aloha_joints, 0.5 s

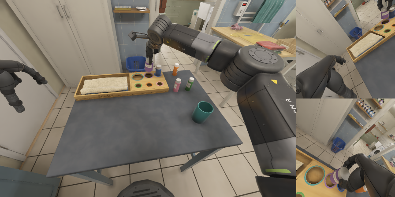R joints 111 20 -92 62 -114 66 -130, 735 -118 141, 10 -1 -99, 99 -4 10, 34, tips 16 21 124, 24 70 125, 7 70 126, -11 43 56, -22 42 51. L joints 92 68 -47 122 77 -99 48, 457 300 202, 0 0 -100, -100 0 0, 96, tips 15 12 123, 23 -105 124, 6 -106 126, -10 -40 66, -21 -39 60. Torso joints 170. Base. Head -9 37. Camera 171 -12 448, 66 -12 -74, -15 -99 3
[1.614, 1.181, -0.813, 2.136, 1.338, -1.724, 0.829, 1.00, 0.015, 0.012, 0.123, 0.023, -0.105, 0.124, 0.006, -0.106, 0.126, -0.010, -0.040, 0.066, -0.021, -0.039, 0.060, 1.931, 0.348, -1.612, 1.084, -1.989, 1.147, -2.270, 0.35, 0.016, 0.021, 0.124, 0.024, 0.070, 0.125, 0.007, 0.070, 0.126, -0.011, 0.043, 0.056, -0.022, 0.042, 0.051, 0.170, 0.000, 0.000, 0.000, -0.156, 0.654]

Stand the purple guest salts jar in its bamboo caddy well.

[1.613, 1.182, -0.812, 2.136, 1.339, -1.722, 0.828, 1.00, 0.015, 0.012, 0.123, 0.023, -0.106, 0.125, 0.006, -0.107, 0.126, -0.010, -0.040, 0.066, -0.021, -0.039, 0.060, 1.884, 0.362, -1.635, 1.118, -2.034, 1.105, -2.220, 0.20, 0.017, 0.038, 0.120, 0.023, 0.062, 0.123, 0.006, 0.062, 0.123, -0.011, 0.043, 0.056, -0.022, 0.042, 0.051, 0.170, 0.000, 0.000, 0.000, -0.155, 0.653]
